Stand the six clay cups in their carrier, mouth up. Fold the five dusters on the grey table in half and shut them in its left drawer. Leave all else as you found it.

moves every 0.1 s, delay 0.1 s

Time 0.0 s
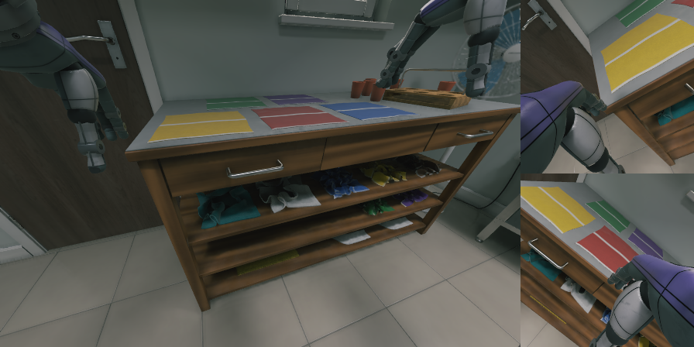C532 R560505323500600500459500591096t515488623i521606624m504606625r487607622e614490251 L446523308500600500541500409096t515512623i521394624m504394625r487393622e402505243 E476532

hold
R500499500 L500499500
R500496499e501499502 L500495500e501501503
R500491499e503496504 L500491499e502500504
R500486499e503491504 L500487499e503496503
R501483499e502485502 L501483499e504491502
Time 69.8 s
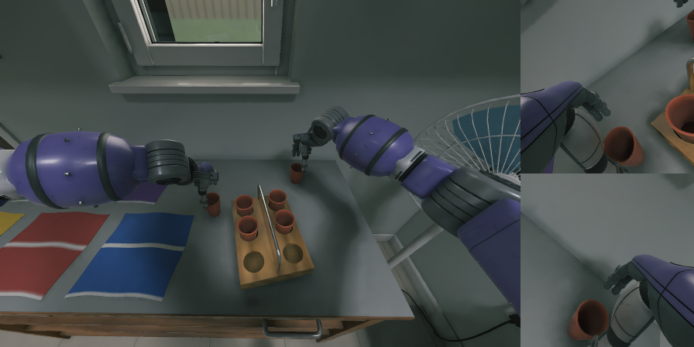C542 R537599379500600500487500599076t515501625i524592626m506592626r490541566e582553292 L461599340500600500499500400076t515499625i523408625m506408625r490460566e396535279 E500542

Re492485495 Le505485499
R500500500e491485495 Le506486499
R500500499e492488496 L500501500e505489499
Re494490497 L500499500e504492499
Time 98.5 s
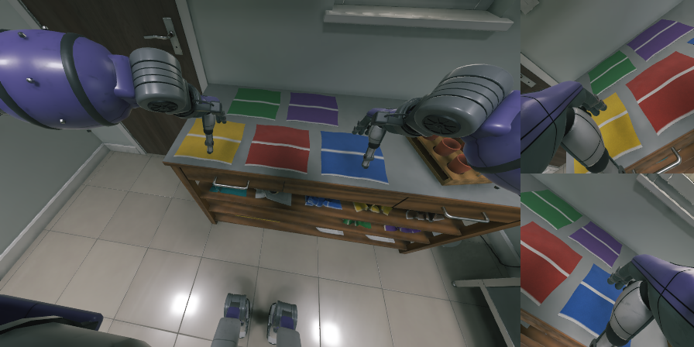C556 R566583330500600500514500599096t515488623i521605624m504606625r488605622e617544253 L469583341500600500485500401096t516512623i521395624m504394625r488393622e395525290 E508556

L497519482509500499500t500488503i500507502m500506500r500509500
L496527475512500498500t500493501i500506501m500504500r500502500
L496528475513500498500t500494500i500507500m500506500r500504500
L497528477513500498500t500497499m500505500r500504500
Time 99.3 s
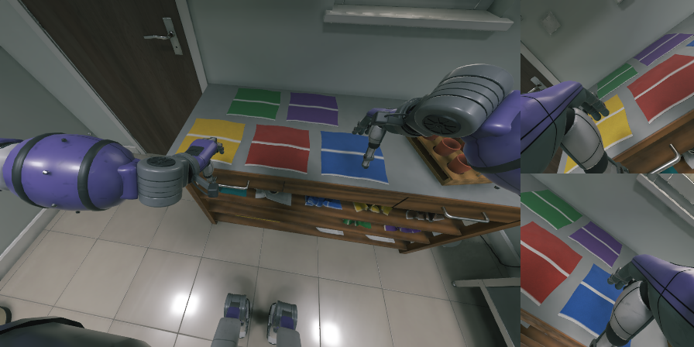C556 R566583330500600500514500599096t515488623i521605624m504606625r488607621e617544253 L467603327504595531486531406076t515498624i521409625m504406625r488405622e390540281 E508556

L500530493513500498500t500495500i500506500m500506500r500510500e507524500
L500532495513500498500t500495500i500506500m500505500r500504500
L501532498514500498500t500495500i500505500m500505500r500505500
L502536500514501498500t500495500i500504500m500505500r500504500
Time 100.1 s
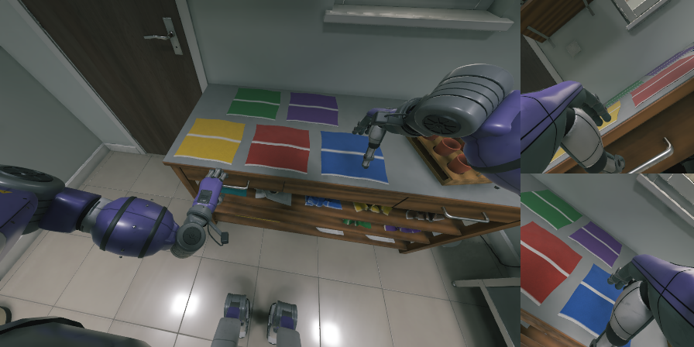C556 R566583330500600500514500599096t515488623i521605624m504606625r488607621e617544253 L468631326510576564488565425050t515484624i521421625m504418625r488420622e400563281 E508556

L502533504513500498500t500499500m500501500r500504500e526531497
L501531504513500498500t501488498i500507499m500502499e527530495
L501526505513500498500t500498500i500502500m500503500
L501520506509499498500t500493499i500504500m500504500
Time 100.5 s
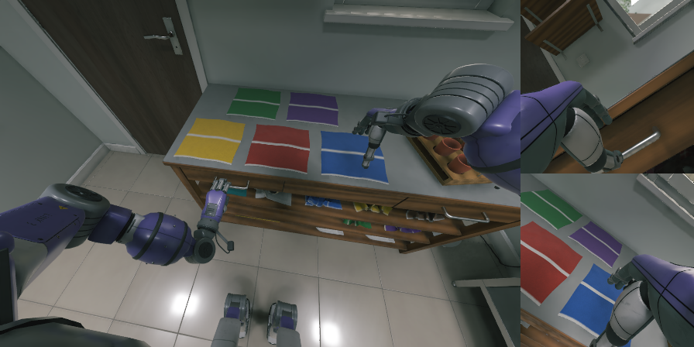C556 R566583329500600500514500599096t515488623i521605624m504606625r488607621e617544253 L469644328512562577490578439039t516478624i521426625m504421625r488424622e411576280 E508556

L501516507t499504501i500498501
L501513510i500499500
L502512512500500501500
L502511513
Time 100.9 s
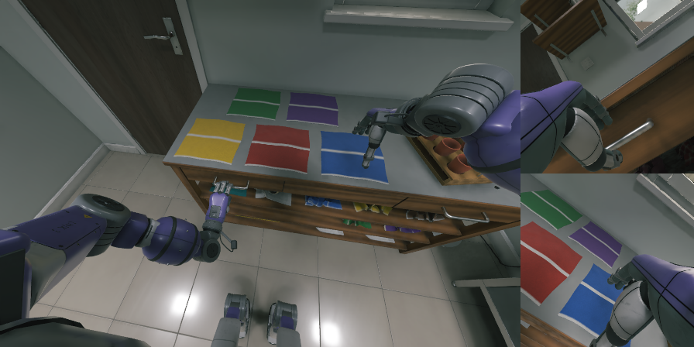C556 R566583329500600500514500599096t515488623i521605624m504606625r488607621e617544253 L470651331513557581492582443041t515480624i521425625m504425625r488424622e419583278 E508556

L502510514
L502507515
L503505516
L502502512
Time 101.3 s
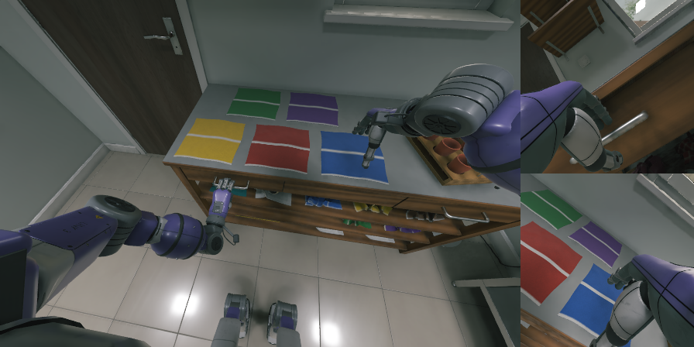C556 R566583329500600500514500599096t515488623i521605624m504606625r488607621e617544253 L471655337512557581491582444041t515481624i521425625m504425625r488424622e423585278 E508556

hold
hold
Lt500499500r500502500
Lt500495500i500504500m500504500r500505500
Lr500505500
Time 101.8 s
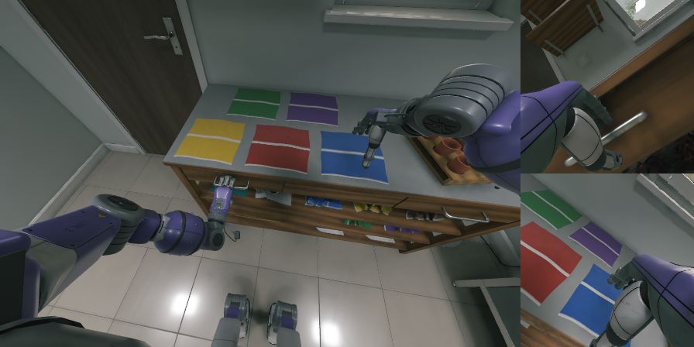C556 R566583329500600500514500599096t515488623i521605624m504606625r488607621e617544253 L471655340512557581491582444041t515481624i521425625m504425625r488424622e424585279 E508556

Lt500495500i500504500m500504500r500505500
Lt500496500i500504500m500504500r500505500
Lt500496500i500504500m500504500r500506500
Lt500496500i500504500m500504500r500506500
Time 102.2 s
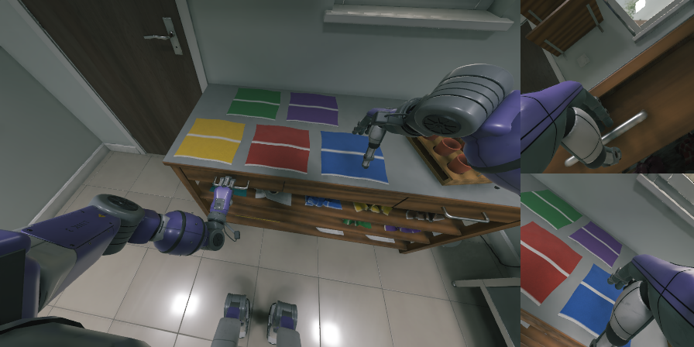C556 R566583329500600500514500599096t515488623i521605624m504606625r488607621e617544253 L471655339512557581491582443030t515475624i521430625m504430625r488431622e424585279 E508556

Lt500495500i500504500m500504500r500506500
Lt500495500i500504500m500504500r500506500
Lt500496500i500504500m500504500r500506500
Lt500495500i500504500m500504500r500506500
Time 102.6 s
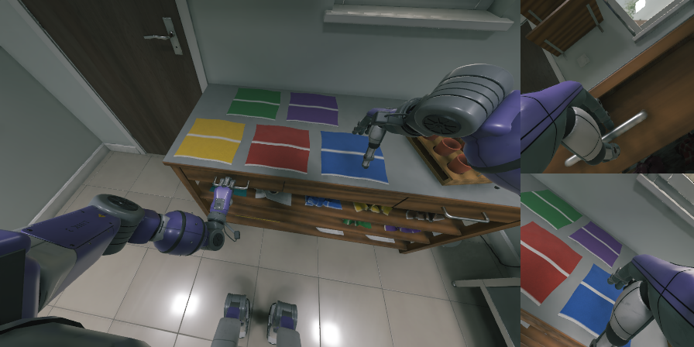C556 R566583329500600500514500599096t515488623i521605624m504606625r488607621e617544253 L471655339512557581491582443020t515470625i521435625m504435625r488439622e424585279 E508556

Lt500495500i500504500m500504500r500506500
Lt500495500i500504500m500504500r500501499
Lt500500499i500504500m500504500
Lt500500499i500505500m500504500
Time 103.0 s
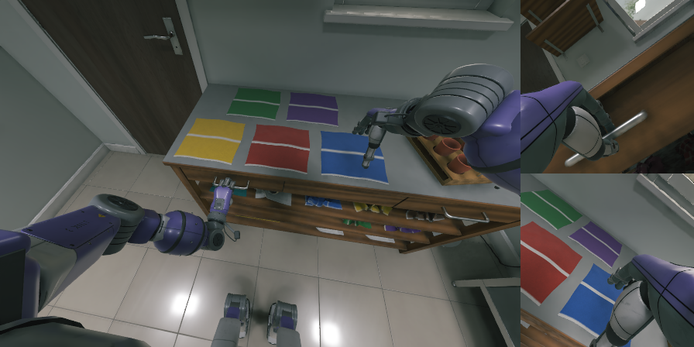C556 R566583329500600500514500599096t515488623i521605624m504606625r488607621e617544253 L471655340512557581491582444010t515465625i521440625m504440625r488442623e424585279 E508556

Li500505500m500505500
L500500500t500496499i500501499m500500499
Lt501484495i500507497m500502498r500502499
Lt503473489i499513494m500506497r500503499
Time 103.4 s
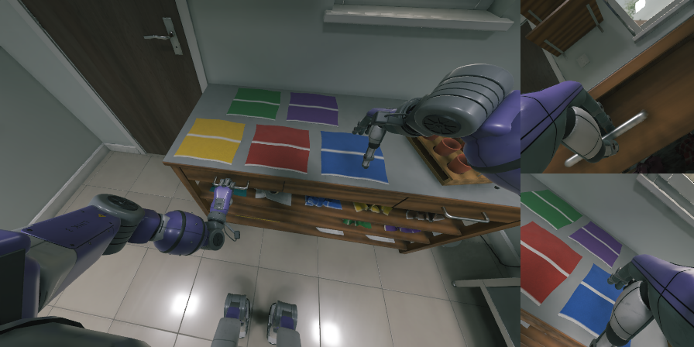C556 R566583329500600500514500599096t515488623i521605624m504606625r488607621e617544253 L471655340512557581491582443008t515465624i521443625m504442625r488442622e424585279 E508556

Lt504469486i499517493m500508496r500504498
Lt504471486m500508496r500505498
Lm500508496
hold
Li498516493
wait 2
L499498498
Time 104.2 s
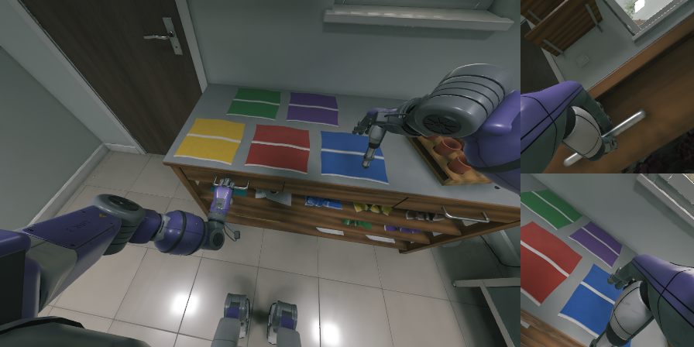C556 R566583329500600500514500599096t515488623i521605624m504606625r488607621e617544252 L471655340512557581491582443003t515462623i520444625m503443624r487442621e425585279 E508556

L499498496
L499498492
L498498488e497499499
L497499483e495499498
L497498479e493500496
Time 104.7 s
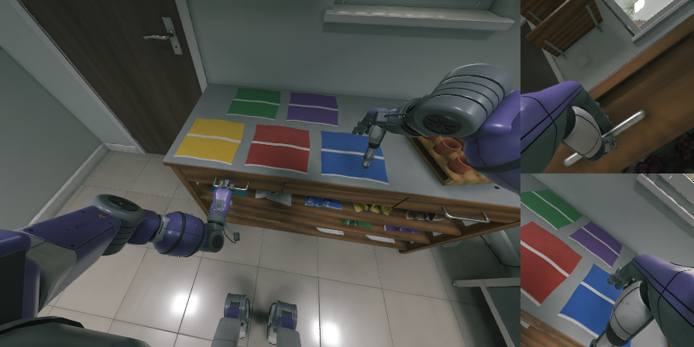C556 R566583329500600500514500599096t515488623i521605624m504606625r488607621e617544252 L471655337512557581491582443004t515462623i519444625m503443625r487442621e424585278 E508556

L496498475t503472487i500517492m501509496e492501493
L496498473
L495498472
L495498470
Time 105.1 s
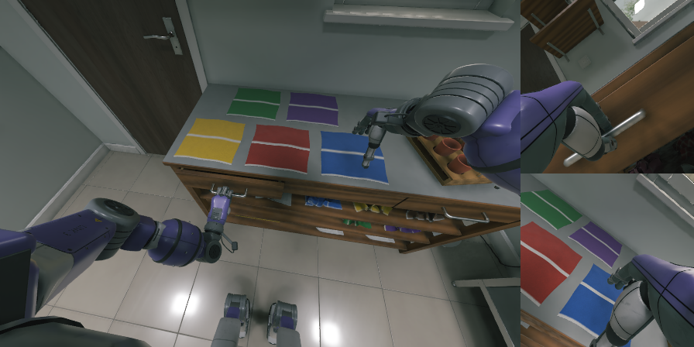C556 R566583329500600500514500599096t515488623i521605624m504606625r488607621e617544252 L470655329512557581491582443004t514462623i518444625m503443625r487442621e422586276 E508556

L494498468
L494498466e488504483
L494498465
L494498464
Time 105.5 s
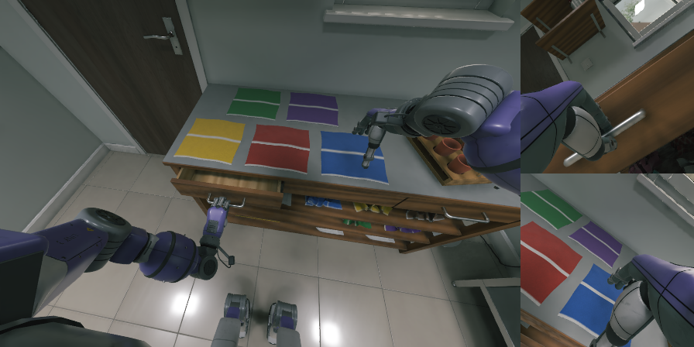C556 R566583329500600500514500599096t515488623i521605624m504606625r488607621e617544252 L468655318512557581491582443004t514462623i518444625m503443625r487442621e419587272 E508556

L494498464e490504482
L494498465e489504479
L494498465e489504477
L494498465e490504476
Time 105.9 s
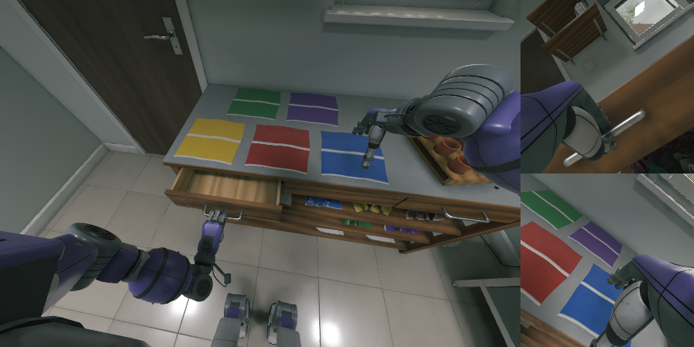C556 R566583329500600500514500599096t515488623i521605624m504606625r488607621e617544252 L466655305512557581491582443004t514462623i518444625m503443625r487442621e415589265 E508556

L494498467e492503479
L494498467e493503480
L494498468t502473487i502518492e493502479
L495498471e493502478
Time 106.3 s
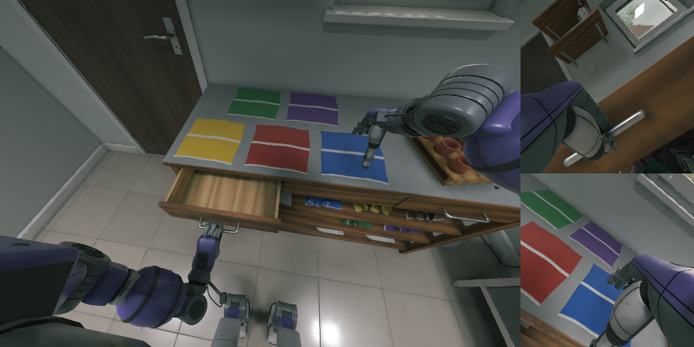C556 R566583329500600500514500599096t515488623i521605624m504606625r488607621e617544252 L464655294512557581491582443004t514462623i519444625m503443625r487442621e412590256 E508556

L496498474e494501478
L496498475i495516493r501505498e495501481
L497498478e496501485
L497498481e496501487
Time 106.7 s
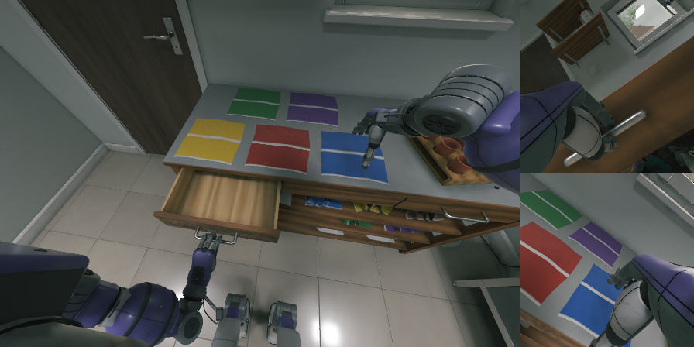C556 R566583329500600500514500599096t515488623i521605624m504606625r488607621e617544252 L463655285512557581491582443003t515462623i522444625m503443625r487442621e410591249 E508556

L497498485i499517492m501509495e497500489
L497498489e497499490
L498498492
hold
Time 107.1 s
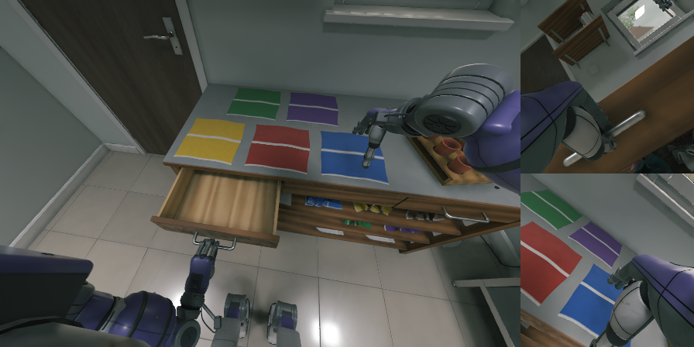C556 R566583329500600500514500599096t515488623i521605624m504606625r488607621e617544252 L463655281512557581491582443003t514462623i518444625m504443625r487442621e410591244 E508556

hold
L499498497
L499498498t502479492i501514494m501507497r501504499
L499498499t501493498i501504499m500502499r500501500
Lt500501500i500499500m500499500r500499500
Lt500501500i500498500m500498500r500498500
Lt500501500i499498500m500498500r500498500
Lt500501500i499498500m500498500r500497500
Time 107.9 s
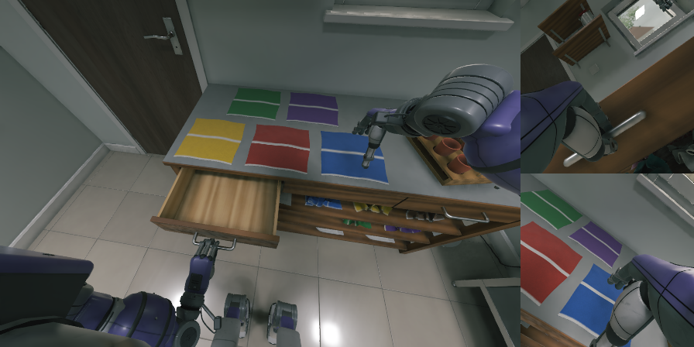C556 R566583329500600500514500599096t515488623i521605624m504606625r488607621e617544253 L463655282513557581491582443007t514464624i518442625m504442625r487441622e409591244 E508556

Lt500505499i500495500m500495500r500494500
Lt501512500i501489500m500489500r500491500
Lt501515500i502486500m500487500r500490500
Li502490500m500490500r500491500
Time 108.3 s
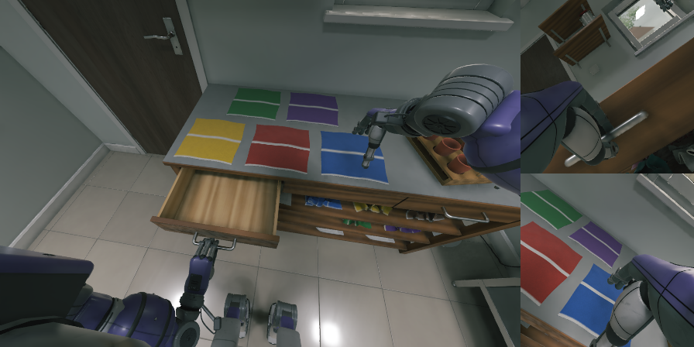C556 R566583330500600500514500599096t515488623i521605624m504606625r488607621e617544253 L462655281512557581491582443019t514470624i518436625m504436625r487434622e409591244 E508556

Lt500505500i502495500
hold
hold
hold
hold
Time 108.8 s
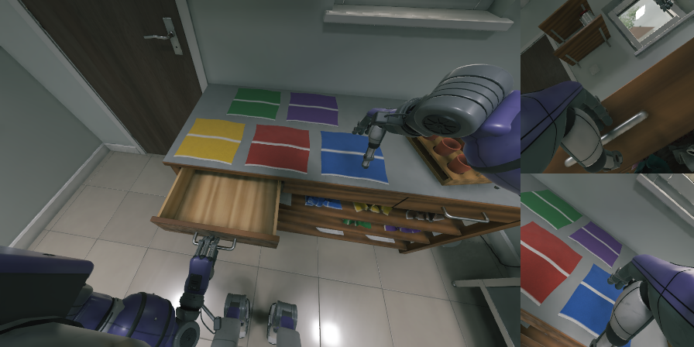C556 R566583329500600500514500599096t515488623i521605624m504606625r488607621e617544253 L462655281512557581491582443040t515481624i521426625m504426625r487425622e409591244 E508556

hold
hold
hold
L500499500
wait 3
L498496493
L497492486
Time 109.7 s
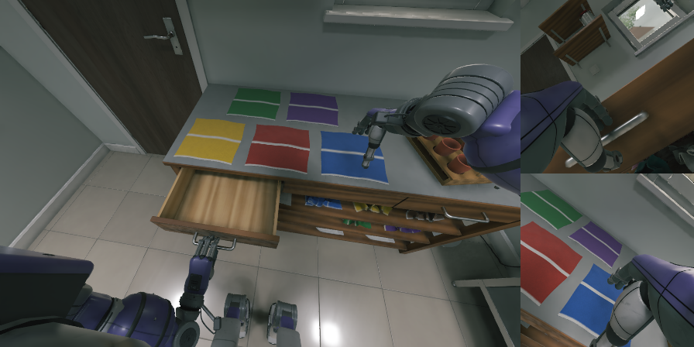C556 R566583329500600500514500599096t515488623i521605624m504606625r488607621e617544253 L462655281512557581491582444040t515481624i521426625m504426625r487425622e409591244 E508556

L498489485e491495490
L499486490499500500500e489493489
L499482495496500500500
L501479500493500501500
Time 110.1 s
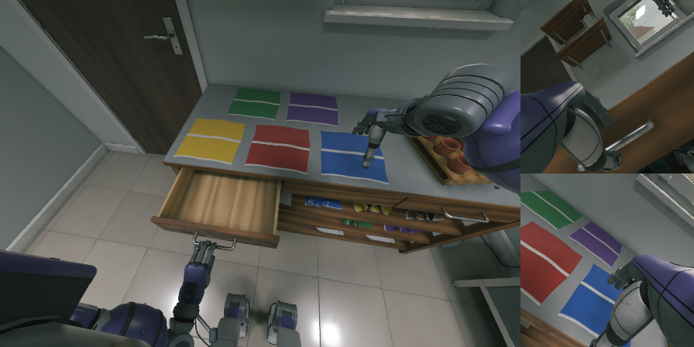C556 R566583330500600500514500599096t515488623i521605624m504606625r488607621e617544253 L461649276512558580491581442040t515481624i521426625m504426625r487425622e405589241 E508556

L502475502490500502500
L502471503490500502500
L502470504490500501500
L503471505490500501500
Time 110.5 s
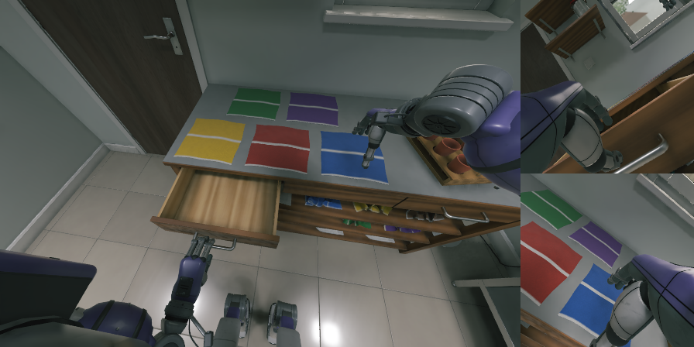C556 R566583330500600500514500599096t515488623i521605624m504606625r488607621e617544253 L462639276510569571489572431040t515481624i521426625m504426625r487425622e397581242 E508556

L505471510490501501500
R499501501t500502501i500497501m500497500r500497500 L507471516490501501500
R496506507t500503501i500498501m500499500 L509471525490500502500
R493512513t500508502i500496501m500497500r500494500 L511472531489500502500e494487520
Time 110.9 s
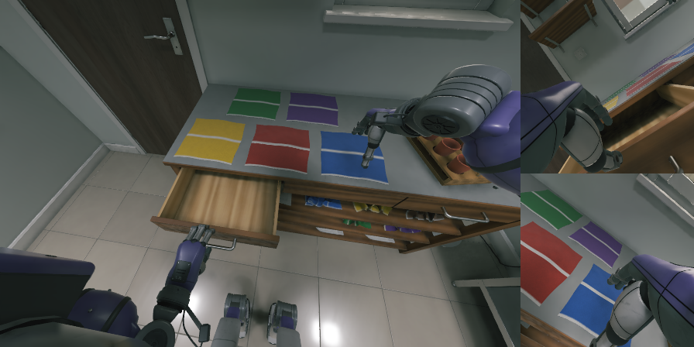C556 R566583330500600500514500599096t515489623i521603625m504605625r488605622e617544253 L464627281509580560488560421040t515481624i521426625m504426625r487425622e390573245 E508556

R492516517500501500500t500504501i500497500m500495500 L512476536489500501500e498490524
R491517517t500503501i500499500m500498500r500495500 L513481538489500501500e501493524
R491516517t500507501i500497501m500497500r500496500 L514486538490500501500e505496524
R491515516t500503500i500496500m500495500r500496500 L514490537491500502500
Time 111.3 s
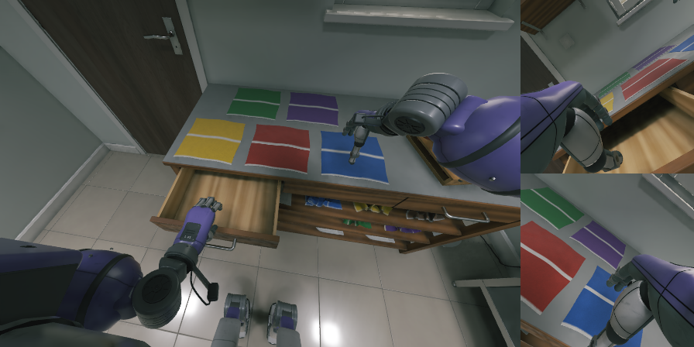C556 R562589336499600500515500599092t515494625i521600626m504601625r488599621e613548258 L469618295507588546487547413040t515481624i521426625m504426625r487425622e389568254 E508556

R491516516501501500500r500495500 L515492541492501502500
R491516517t500502499i500496499m500493500r500495500 L516494543492501501500
R491517517t500508499i500497499r500495500 L517494546491500501500e516499533
R491516517t500510499i500494499m500493500r500495500 L518495547491500501500t500501500i500499500m500499500r500499500e519498535
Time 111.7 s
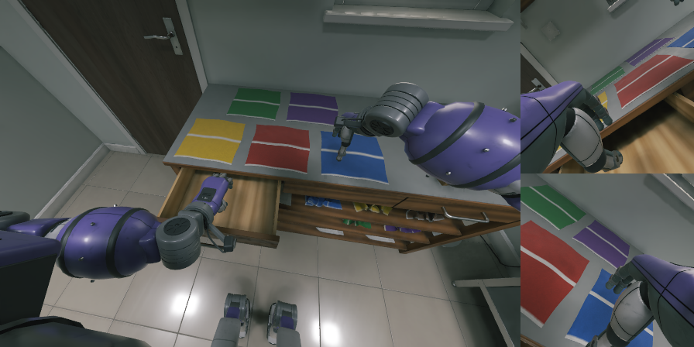C556 R558596344500600500516500599079t515500625i521594625m504594625r488593621e609552264 L476615313506594535485535408040t515481624i521426625m504426625r487425622e393569265 E508556

R491516516500501499500t500503500i500495500m500495500r500495500 L518495548491500501500
R491517516t500505500i500493500m500495500r500495500 L518496549491501501500
R492517516i500493500m500495500r500495500 L516496547492501501500
R492517516501500500500i500494500m500495500r500495500 L516497546492500501500e524494529
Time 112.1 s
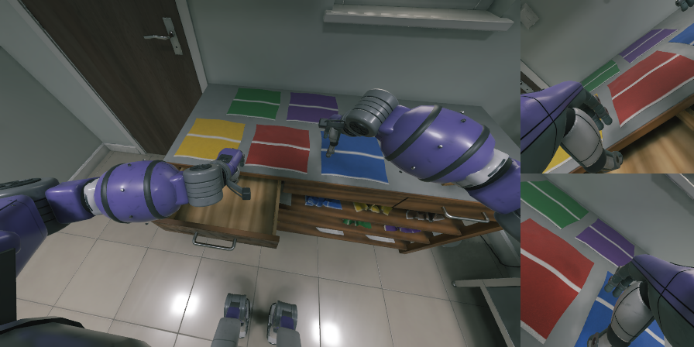C556 R555603350501600500517500599064t515508624i521586625m504587625r488586621e603556269 L483614332504597522484523404042t515481624i521425625m504425625r487424622e402568279 E508556

R491517517t500503500m500495500 L515498546491500502500
R492516517t500504500i500497500m500499500r500497500 L514499544492500502500
R492517517t500501500m500498500 L513501541494500501500
R492517516t500501500m500499500r500497500 L511504538496500500500
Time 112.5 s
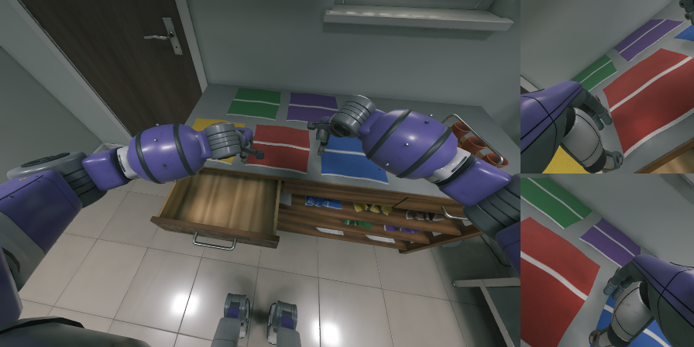C556 R551610358500600500517500599055t515512624i521581625m504583625r488582621e596559274 L489613351501599510483510402042t515481624i521425625m504425625r487424622e413566291 E508556

R491517516t500506500i500496500m500497500 L511508537497501500500e524496516
R491517516501501500500t500504500m500496500r500497500 L511511537498501500500e526496515
R492518516t500501500i500499500m500499500 L510515536498500500500e528498514
R492518516t500505499i500497500m500498500r500497500 L509518535498500501500
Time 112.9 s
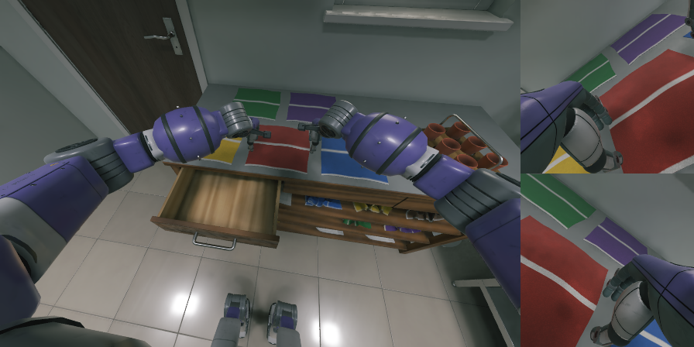C556 R548618365500600501518499598047t515516624i521577625m504579625r488578621e589562278 L494617366501600505482505402042t515481624i521425625m504425625r487424622e424564298 E508556

R492518516t500502500i500498500m500496500 L508520533498500501500
R492516516t500504500i500498500m500498500 L507519531498500500500
R496511510t500500501m500499500 L504513519499500500500
Rt500503500i500498500m500499500 L501505507
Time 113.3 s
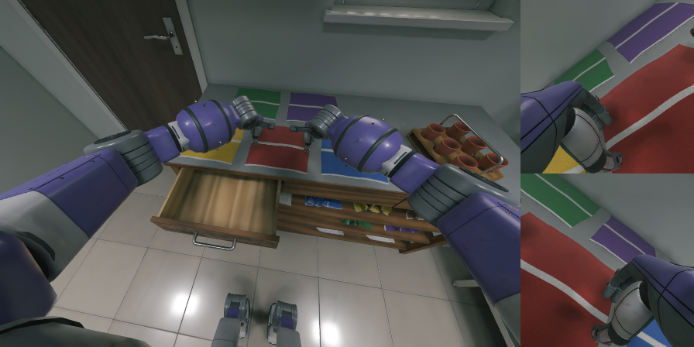C556 R544625371500600501518499598042t515519624i521575625m504577625r488576621e580564282 L497624380501600501482501402042t515481624i521425625m504425625r487424622e437564303 E508556

Rt500499500i500500501
hold
R500501500i500501500 L500502499
R500507500 L500508499
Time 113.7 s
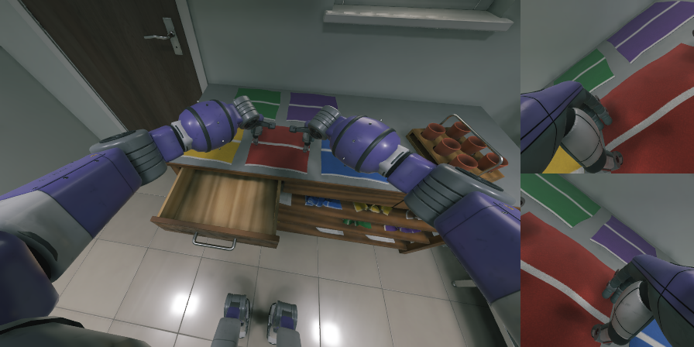C556 R545625371500600501518499598042t515519624i521575626m504576625r488576621e579565283 L497625380500600502482502402042t515481624i521425625m504425625r487424622e439564303 E508556

R500512500 L501514499
R500511500e498501501 L500513499
R500507500 L500508500
R500504500 L500505500
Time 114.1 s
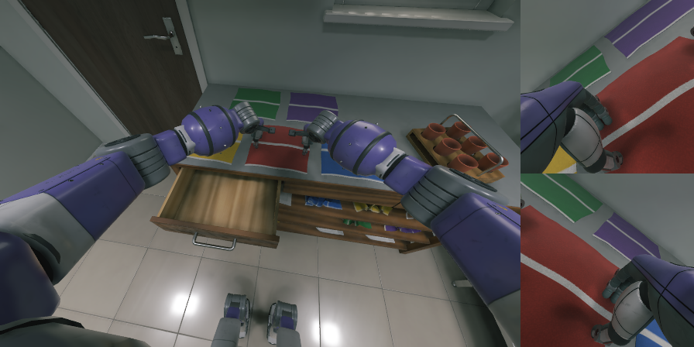C556 R544629371500600501518499598042t515519624i521575625m504576625r488576621e578566282 L497629380500600502482502402042t515481624i521425625m504425625r487424622e440566302 E508556

R500504500 L500504500
L500503500
hold
hold
Rt500501500r499496500 Lr500504500
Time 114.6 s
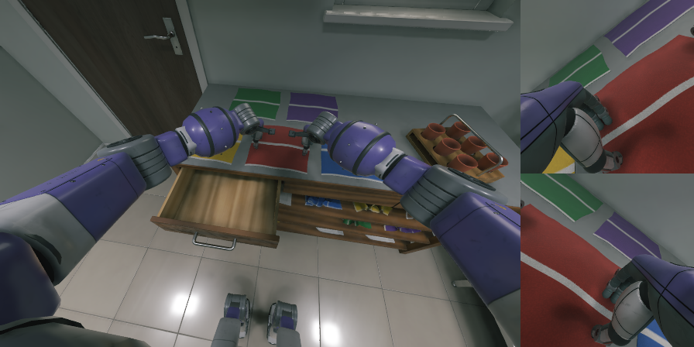C556 R545630371500600501518499598042t515519624i521575625m504576625r488576621e578566283 L497630380500600502482502402042t515481624i521425625m504425625r487424622e441566302 E508556

Rt501512498i500494499m500497499r499494500 Lt501488498i500507499m500503499r500505500
Rt502523495i500488498m500494499r500495500 Lt502476495i500513498m501507499
Rt503530491i500484496m500492498 Lt503468491i500517496m501509498r500503500
R500502501t502525492i500486497m500491498r500497500 L500502501500500500500t503474491i500514496m500509498r500504500
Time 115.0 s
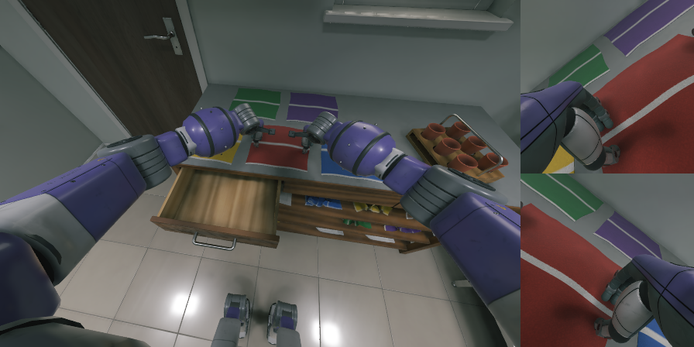C556 R545630371500600501518499598021t516533622i521567624m504572624r487571621e578566283 L497630380500600502482502402020t516466621i521435624m504428624r487429622e441566302 E508556

Rt501512496m500492499r500495500 L500501500t501489497i500508498m500509499r500506500
Rt499499502i500497500m500495500r500494500 Lt498523508i500489504m500498503r500499500
Rt499495503i500499500m500498501r500494500 Lm500495503
Rt499493504i500499501r500495500 Lt498517505i500494502m500497503r501500500
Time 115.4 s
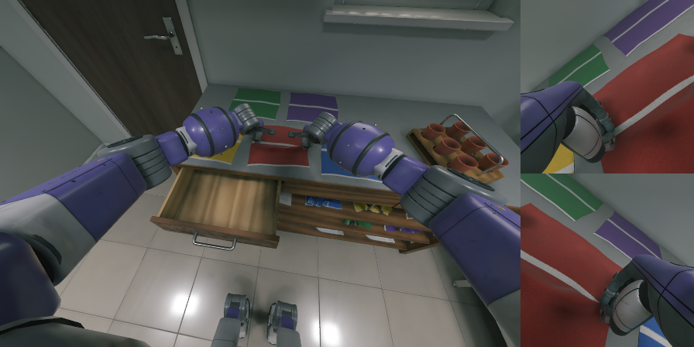C556 R544630371500600501518499598001t517546618i521560623m504564623r488565622e578566283 L497630380500600501482502402012t516463622i521438624m504435624r487432622e441566302 E508556

Rt499492503i500501501m500500501r500496500 Li500497501r500502500
Rt499496502i500500501m500499501 Lt500500501i500501501m500501501r500503500
Rt500501500i500499500m500498500r500498500 Lt500495500i500502500r500506500
Rt500502500 Lt501485497i500507498m500503499r500506500
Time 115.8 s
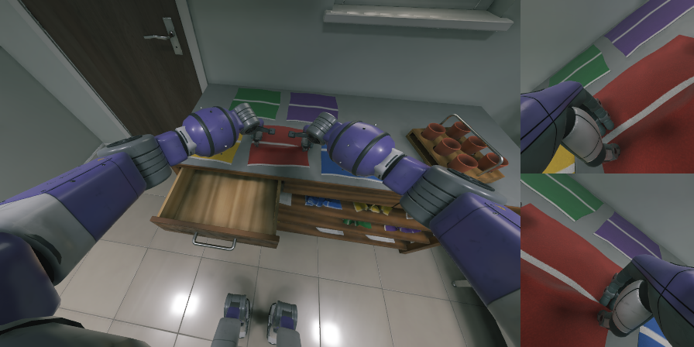C556 R544630371500600502518498598008t516538622i521559624m504563624r488560622e578566283 L497630380500600502482502402021t515471624i521434626m504435625r488434622e441566302 E508556

Rt500500501m500499500r500498500 Lt502476492i500513496m500507497r500505500
Rt500500501m500498500 Lt502478491i500512496m500508497r500503500
Rt501508497i499495499m500496500 Lt502486494i500509497m500507498r500503500
Rt501512495i499493498m500495499r500499500 Lt501492497i499506498
